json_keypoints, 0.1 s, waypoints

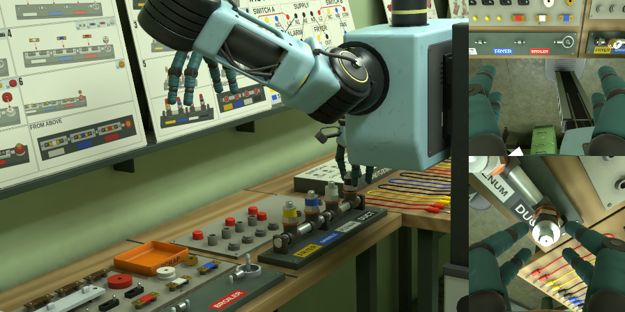R 349 -339 100, -5 -6 -100, 79 -61 0, 40, tips 18 -28 131, 19 28 132, -19 27 131, -19 -28 131. L 359 202 388, 0 0 -100, 0 -100 0, 112, tips 19 66 131, 19 -66 131, -19 -66 131, -19 66 131. Base. Camera -544 1279 597, 60 -77 -23, -79 -60 -5
{"right": {"points": [355.0, -331.3, 219.5, 325.4, -320.6, 99.9, 372.8, -357.2, 99.9], "thumb": [18.0, -27.9, 131.2], "index": [18.6, 28.1, 131.5], "middle": [-18.6, 27.3, 131.0], "ring": [-18.6, -27.7, 131.0]}, "left": {"points": [358.9, 201.6, 508.5, 358.8, 135.7, 388.5, 358.6, 267.4, 388.5], "thumb": [18.6, 66.1, 131.0], "index": [18.6, -66.1, 131.0], "middle": [-18.6, -66.1, 131.0], "ring": [-18.6, 66.1, 131.0]}, "base": [0.0, 0.0, 0.000]}

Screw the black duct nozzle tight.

{"right": {"points": [361.7, -333.4, 219.6, 338.2, -353.5, 99.8, 393.8, -331.2, 100.1], "thumb": [18.0, -28.5, 131.2], "index": [18.6, 27.9, 131.5], "middle": [-18.6, 27.0, 131.1], "ring": [-18.6, -26.4, 130.5]}, "left": {"points": [358.9, 202.0, 508.4, 358.9, 136.1, 388.4, 358.7, 267.8, 388.3]}}
